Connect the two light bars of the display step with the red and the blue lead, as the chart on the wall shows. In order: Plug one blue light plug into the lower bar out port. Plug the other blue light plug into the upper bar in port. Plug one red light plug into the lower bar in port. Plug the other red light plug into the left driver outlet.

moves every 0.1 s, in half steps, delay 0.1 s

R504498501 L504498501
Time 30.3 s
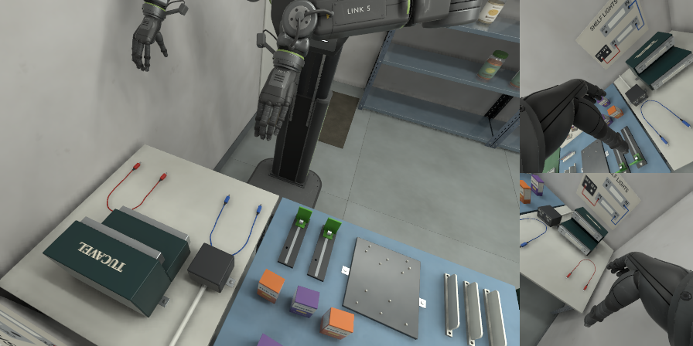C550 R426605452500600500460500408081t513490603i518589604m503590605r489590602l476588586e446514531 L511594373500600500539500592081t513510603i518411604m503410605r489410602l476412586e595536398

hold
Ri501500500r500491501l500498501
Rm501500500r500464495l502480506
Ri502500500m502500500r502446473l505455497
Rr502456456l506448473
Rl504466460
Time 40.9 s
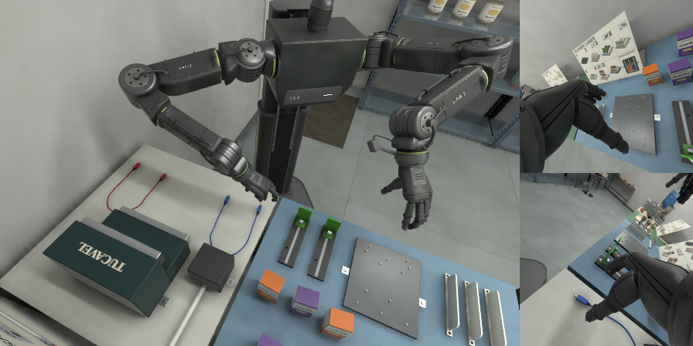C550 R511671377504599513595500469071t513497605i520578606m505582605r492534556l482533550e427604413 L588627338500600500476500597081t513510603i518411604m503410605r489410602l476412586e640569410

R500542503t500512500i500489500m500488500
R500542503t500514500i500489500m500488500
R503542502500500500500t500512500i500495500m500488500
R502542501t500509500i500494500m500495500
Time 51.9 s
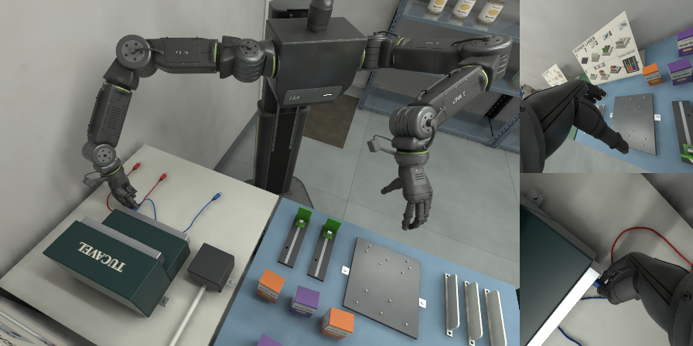C550 R411686371571558460446581523004t515534603i519552606m503549605r491536547l482535543e421595437 L588627338500600500476500597081t513510603i518411604m503410605r489410602l476412586e640569410

R503500500t499500500i499500500m500500501
Rt500499500i500501500m500501500
Rt500499500i500502500m500502500
Rt500499499i500502499m500502499
R500498503t500498500i500502500m500503500
R494490508t499490501i500507500m500509500r500498502l500500501
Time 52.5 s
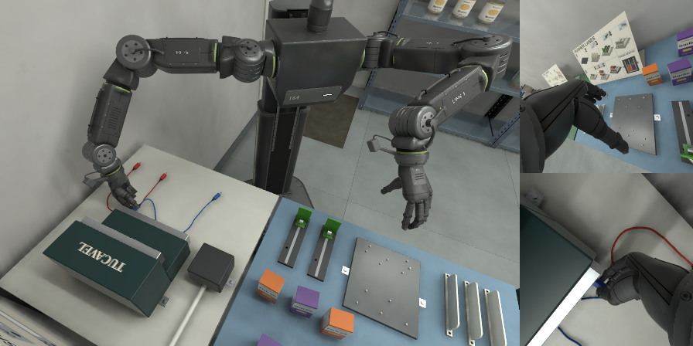C550 R411686371571558460447581523009t514531603i519554606m503551605r491536547l482535543e421595437 L588627338500600500476500597081t513510603i518411604m503410605r489410602l476412586e640569410

R485480517t498487501i501505500m501510500r500499503l501498503e497500520
R478460526t499491501i501503500m502506500r500498505l501498504
R478444533499496502500m502500500r500500504l500499502
R497440538501482506500r500500502l500500501
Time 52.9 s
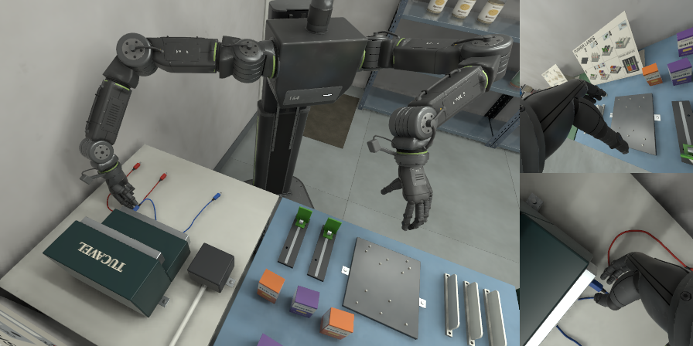C550 R409683373571558460446581523028t513520604i519560606m504561605r491535550l482533546e420594440 L588627338500600500476500597081t513510603i518411604m503410605r489410602l476412586e640569410

R523448537503462512500r500500502l500500501
R547458530504446518500
R561466525503436520500i500499499r500500502l500500501
R570472520501430523500l500500501
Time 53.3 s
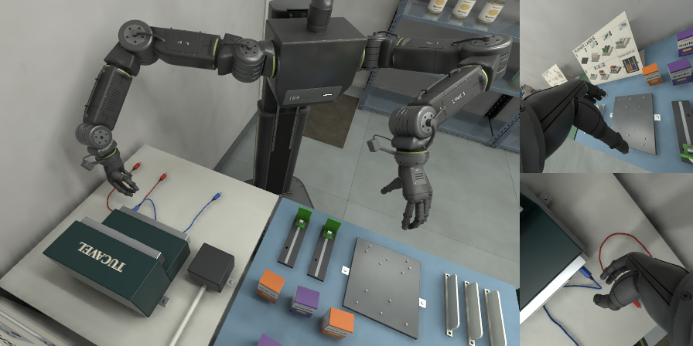C550 R412674379573564475438577514027t513519604i520560606m505559605r492534553l482533547e421589448 L588627338500600500476500597081t513510603i518411604m503410605r489410602l476412586e640569410

R576478519498424523500r500500501l500500501
R580482517494420525500l500500501
R584484515489416524500r500499501l500500501
R585488513487412525500e503490510
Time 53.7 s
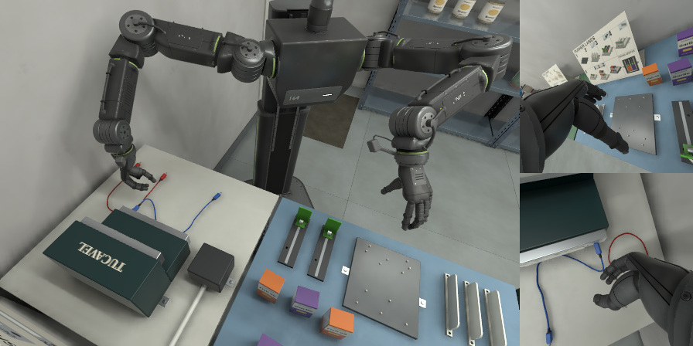C550 R424670383567574506428567482027t513519604i520558605m505559605r492535555l482533549e421584451 L588627338500600500476500597081t513510603i518411604m503410605r489410602l476412586e640569410

R588492513483410523500l501500501e502496511
R587494510479408519500
R588498513475408517500
R585500513472406514500
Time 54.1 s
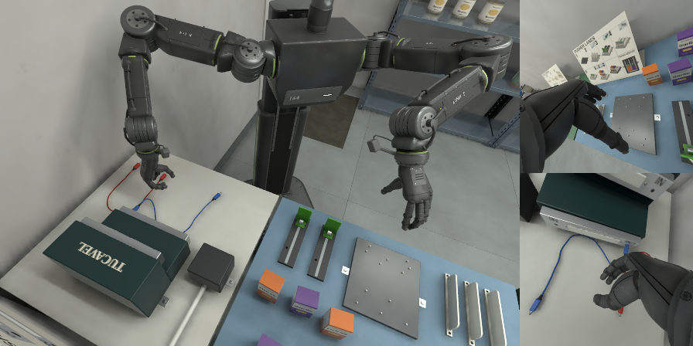C550 R437669386547584528437554444027t513519604i520559605m505559605r492534555l482533549e422582453 L588627338500600500476500597081t513510603i518411604m503410605r489410602l476412586e640569410

R585504513470406510500
R582506513469408505500
R579510514470410500500e499502502
R575514513471412496500
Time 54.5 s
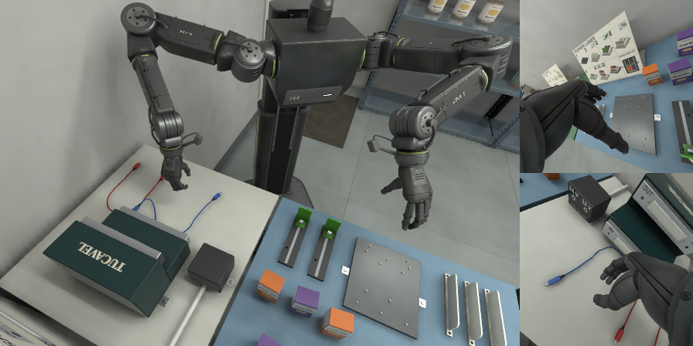C550 R452670388518593532483535408027t513519604i520559605m505559605r492534556l482533550e422581453 L588627338500600500476500597081t513510603i518411604m503410605r489410602l476412586e640569410

R569518511472416491500
R563524512474420488500
R557528510477424488500
R548532508481428486500e495508449
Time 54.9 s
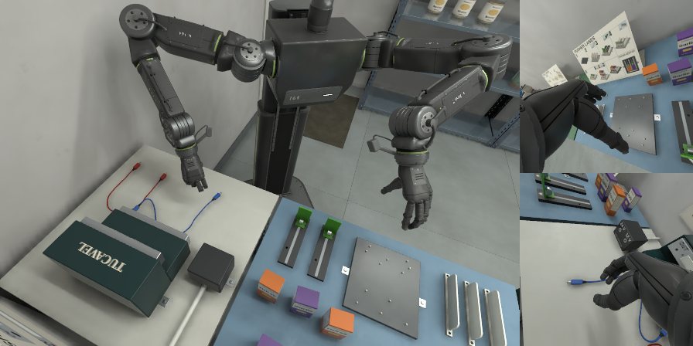C550 R465674389506597522535518408027t513519604i520559605m505559605r492534556l482533550e422581451 L588627338500600500476500597081t513510603i518411604m503410605r489410602l476412586e640569410

R540536507483434485500
R526538505485448487500
R518538503488460489500
R509526502492474494500
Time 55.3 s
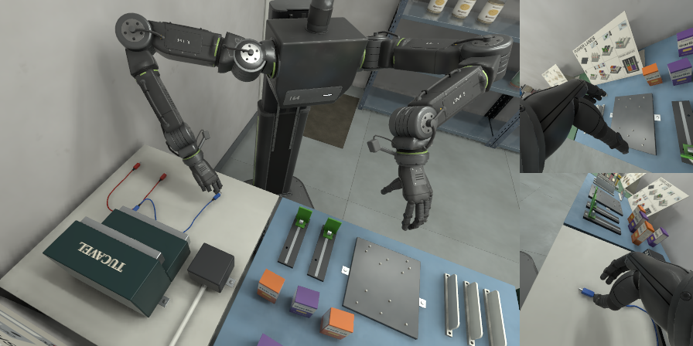C550 R472680390507599514570505429027t513519604i520559605m505559605r492534556l482533550e421584443 L588627338500600500476500597081t513510603i518411604m503410605r489410602l476412586e640569410

hold
R503502502498496499500
hold
hold
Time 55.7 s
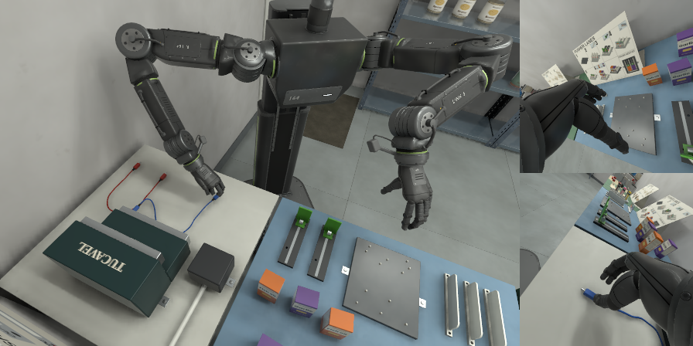C550 R473683390509599511577500437027t513519604i520559605m505559605r492534556l482533550e421589442 L588627338500600500476500597081t513510603i518411604m503410605r489410602l476412586e640569410

hold
R499524502
R497548500499502502500
R497556500
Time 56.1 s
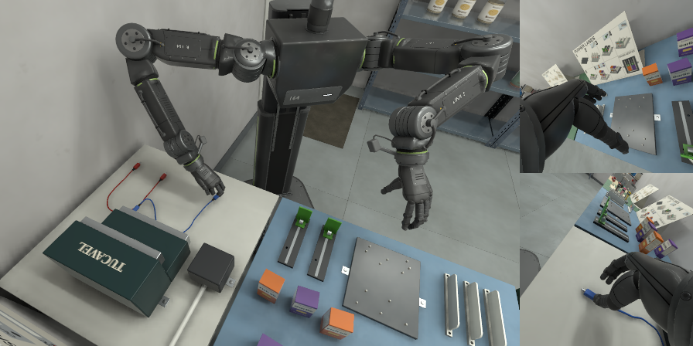C550 R473685390509599511577500437027t513519604i520559605m505559605r492534556l482533550e421589441 L588627338500600500476500597081t513510603i518411604m503410605r489410602l476412586e640569410

R497548500
R499532502
R500520503
R500510503
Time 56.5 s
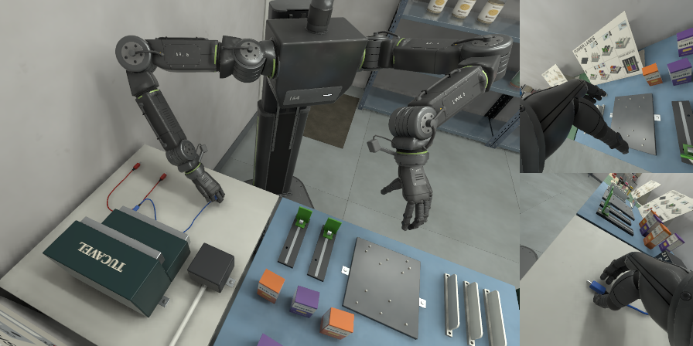C550 R473694389509599511577500436027t513519604i520559605m505559605r492534556l482533550e421594436 L588627338500600500476500597081t513510603i518411604m503410605r489410602l476412586e640569410

hold
hold
hold
Rt500505500i500496501m500496501
R500500503t500510500i500491501m500491501
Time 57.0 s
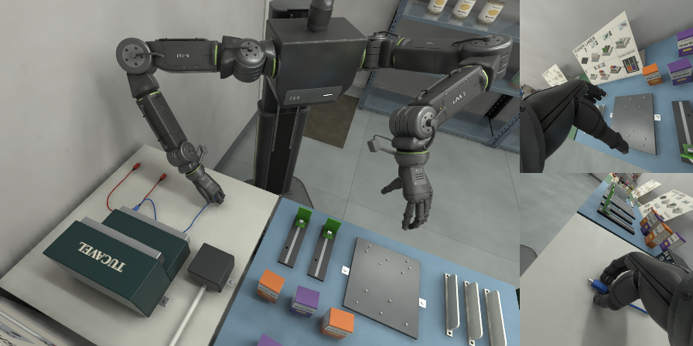C550 R473695389509599511577500436027t513519604i520559605m505558604r492534556l482533550e421595435 L588627338500600500476500597081t513510603i518411604m503410605r489410602l476412586e640569410

Rt500509498i500497499m500496499r500500499
Rt502523492i499489496m500488496r500500498l500500498
Rt504534482i497483492m499483491r500500497
Rt504533481i497481492m499482491
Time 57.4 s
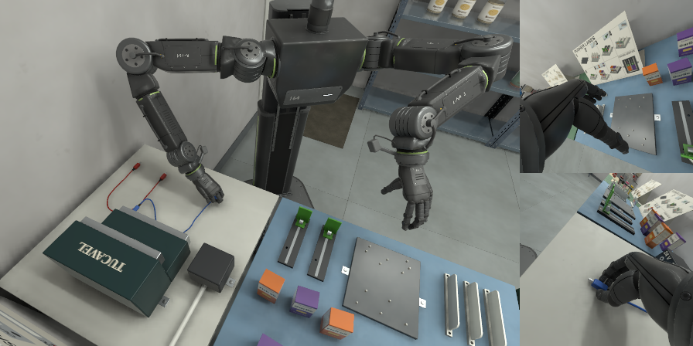C550 R473695389508599511577500436012t513528604i520552605m505553604r492534555l482533550e421595435 L588627338500600500476500597081t513510603i518411604m503410605r489410602l476412586e640569410

Rt504531482r500500498l501500498
Rm500484492r500500498
Rt503530482i501481492r500500498l501500498
Rm500486493r500500498l500500498
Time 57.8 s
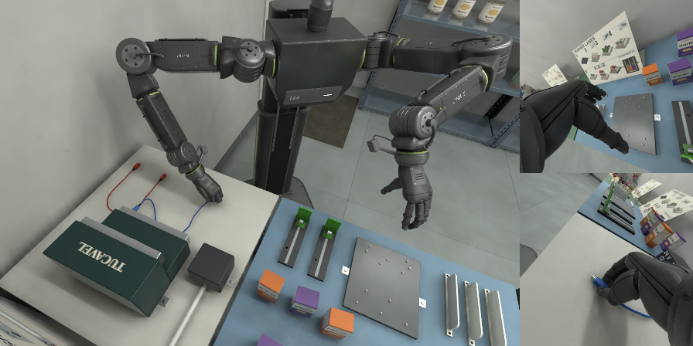C550 R473695390508599511577500436005t515533603i515552604m504549603r492534552l483533547e421595435 L588627338500600500476500597081t513510603i518411604m503410605r489410602l476412586e640569410

Rt500529483m499487493r500500498
Rt500527485i497485494m498487494r500500498l500500498
R502490501t500525487i496488495m498488494r500501498
R502478501500502500500t501522489i496490496m497489495l500501499
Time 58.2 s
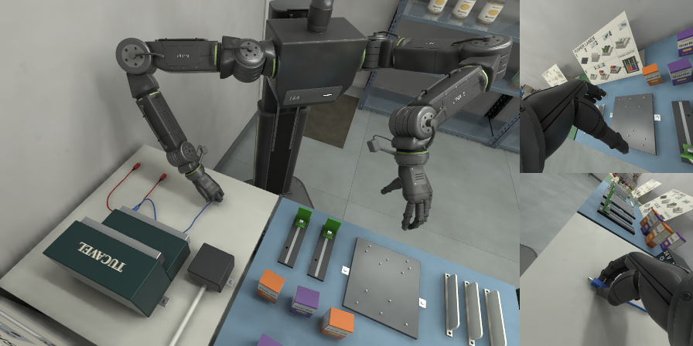C550 R473695390508599511577500436006t514532603i522550604m507550604r492533550l482533545e421595435 L588627338500600500476500597081t513510603i518411604m503410605r489410602l476412586e640569410

R499466502503510502500t501520491i497491497m499489495r500501499l500501499
R496462502505522506500t501518492m500490495r500501499
R496460502507530508500l500501499
R497454500510538507500
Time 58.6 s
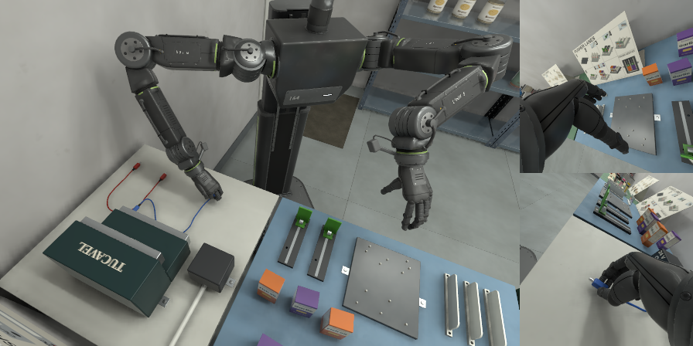C550 R472690389507599512573503432007t513532603i520551605m505551605r492534548l482534543e421590437 L588627338500600500476500597081t513510603i518411604m503410605r489410602l476412586e640569410

R491444496513552510500r499501499
R479434492516564512500
R465430487519574511500
R453430486523580509500t502520491r500501500
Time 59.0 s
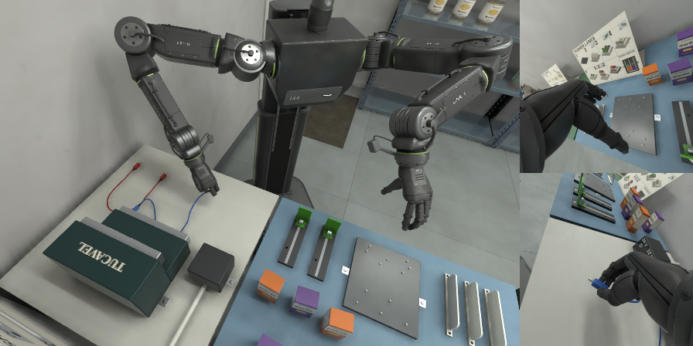C550 R470681389506598518550512414007t513531603i520550605m506551604r491535547l482535543e421584443 L588627338500600500476500597081t513510603i518411604m503410605r489410602l476412586e640569410

R443434483527584507500
R431440482529588504500
R421448479530590500500e503494520
R413454476531592495500
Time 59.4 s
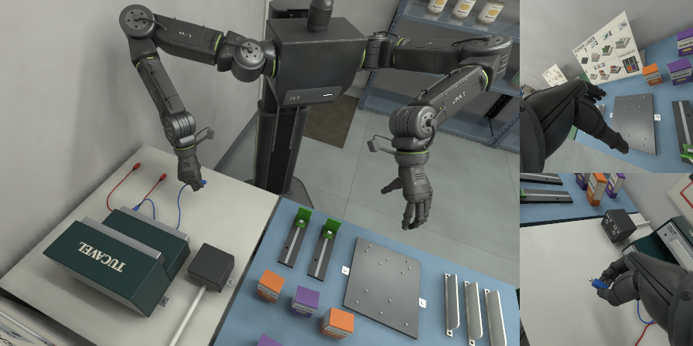C550 R460669386513595528502528404007t513532603i520551605m506551604r491536547l482535543e422581452 L588627338500600500476500597081t513510603i518411604m503410605r489410602l476412586e640569410

R407462474530592490500
R405470474528594486500
R403480473526594482500
R404486471523594479500m498489494
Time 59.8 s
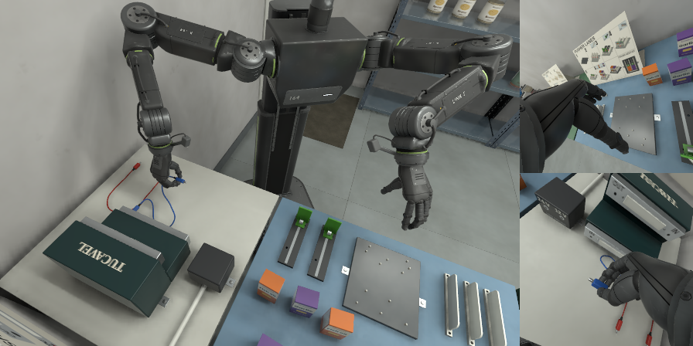C550 R447663382532589532459544420007t513532603i520551605m506551604r491536547l482535543e422581453 L588627338500600500476500597081t513510603i518411604m503410605r489410602l476412586e640569410

R406494473519592477500e495518476
R409498472515590476500e495520476
R413502473511586476500t503521490i498489496e495522474
R419506475508584476500t503522489m501489494e496518475
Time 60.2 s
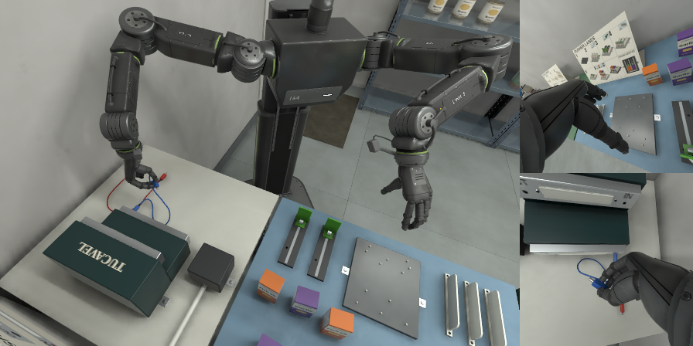C550 R429660376562577514429562466007t513531603i519551605m504550604r491536547l482535543e422583449 L588627338500600500476500597081t513510603i518411604m503410605r489410602l476412586e640569410

R427512474505580476500i499488495e496522475
R437514474502576477500t503523489i499487495m500488495
R446516472498570479500t502523489m499488494
R456518475496560482500
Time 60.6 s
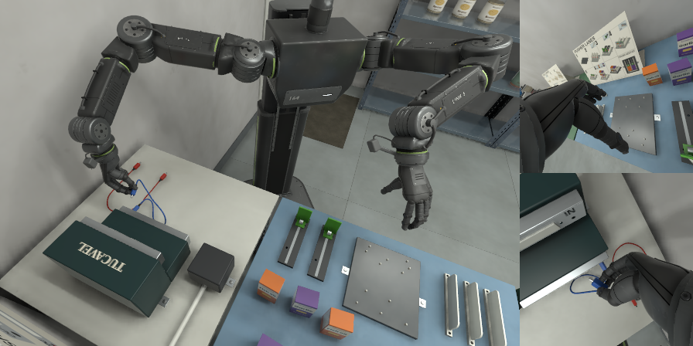C550 R417662371572568486432573501007t514532603i520551605m506551604r491536547l482535543e421587445 L588627338500600500476500597081t513510603i518411604m503410605r489410602l476412586e640569410

R466518475495548486500t502522490i498489496m499488494
R478514479496534492500t502521490
Rt502520491i498490496m498489495
R498502496498508499500
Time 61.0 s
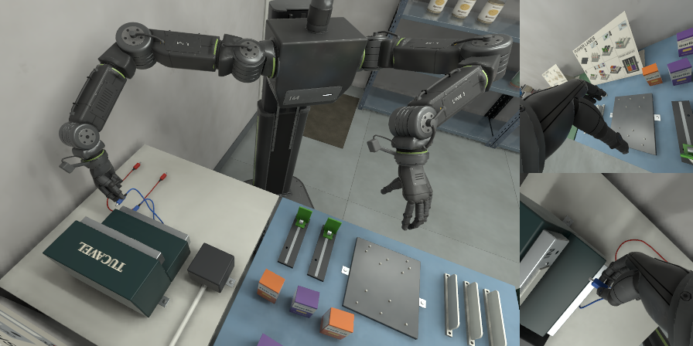C550 R408665364569558458446581522007t514532603i520551605m506551604r491536547l482535543e421589441 L588627338500600500476500597081t513510603i518411604m503410605r489410602l476412586e640569410

R502498501
hold
hold
hold
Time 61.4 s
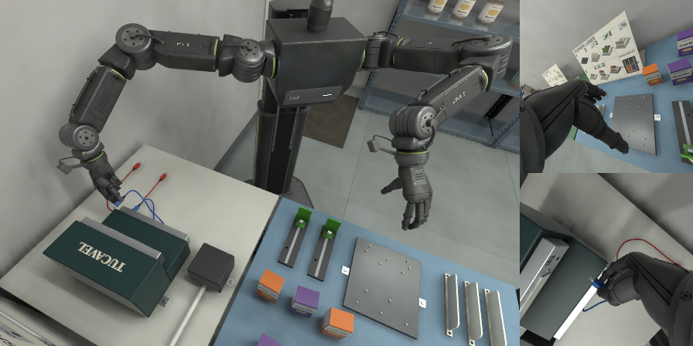C550 R408665363568558455447581524007t514531603i520551605m504550604r491536547l482535543e421590441 L588627338500600500476500597081t513510603i518411604m503410605r489410602l476412586e640569410

R495498484
R488496466
R483496453
R483496453
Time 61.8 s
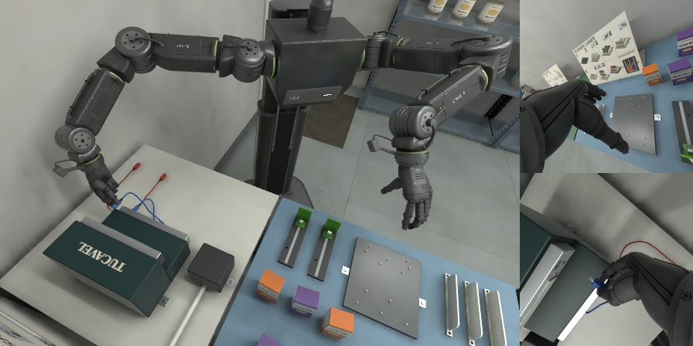C550 R406665360568558455447581524007t514531603i520551605m504550604r491536547l482535543e421591438 L588627338500600500476500597081t513510603i518411604m503410605r489410602l476412586e640569410

R485496459
R488496469
R492498477
R493498482
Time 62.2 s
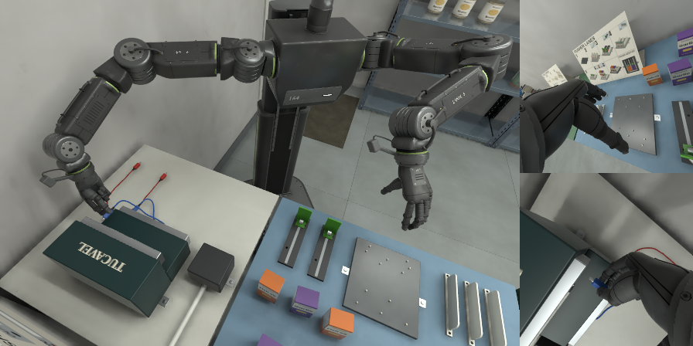C550 R403665352569558456447581524007t514531603i520551605m504550604r491536547l482535543e421594430 L588627338500600500476500597081t513510603i518411604m503410605r489410602l476412586e640569410

R494498488t501520491i498489496
R496498492
R499498494
R500496497
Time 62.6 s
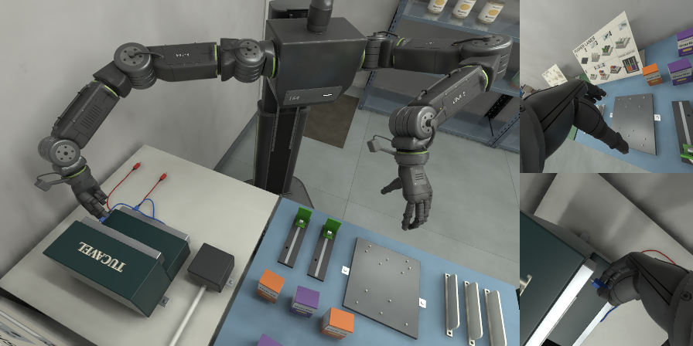C550 R402665350569558455447581524007t513531603i519551605m504550604r491536547l482535543e422596427 L588627338500600500476500597081t513510603i518411604m503410605r489410602l476412586e640569410

hold
hold
hold
R500500500t502524488i499487494m500487493
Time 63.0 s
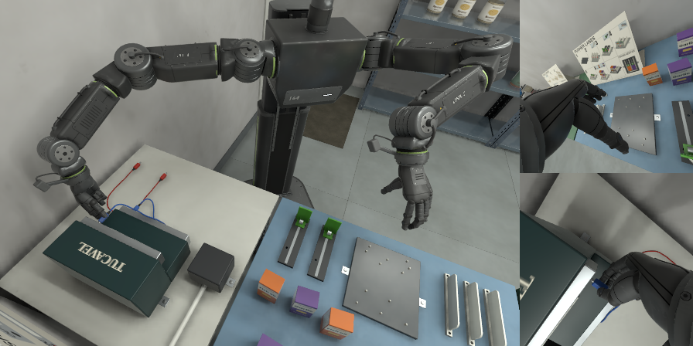C550 R402665349568558455447581524007t513531603i519551605m504550604r491536547l482535543e422596426 L588627338500600500476500597081t513510603i518411604m503410605r489410602l476412586e640569410

Rt503530483i498483492m500484491
R500500497t504531482
R500498497499498502500t505533481i498482492m500482490
R499498494
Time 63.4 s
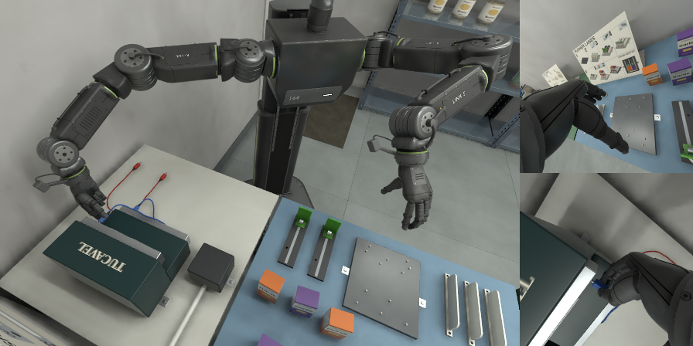C550 R402665349568558455447581524006t512532603i518550604m505550604r491536547l482535543e422597425 L588627338500600500476500597081t513510603i518411604m503410605r489410602l476412586e640569410

R499498492
R500496490
R500494490
R502494491
